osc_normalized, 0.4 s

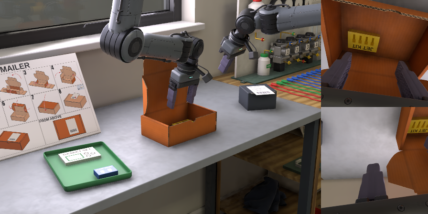R 336 -185 206, 48 12 -87, -35 94 -7, 0. L 319 -1 112, 23 6 -97, -23 97 0, 80. Base. Camera -1128 787 659, 85 -42 -32, -44 -90 -1

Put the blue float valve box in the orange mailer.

[0.000, 0.000, 0.000, 0.000, 0.000, 0.000, 0.99, -0.319, 0.463, 0.020, -0.009, 0.026, -0.002, -0.48, 0.000, 0.000, 0.000]
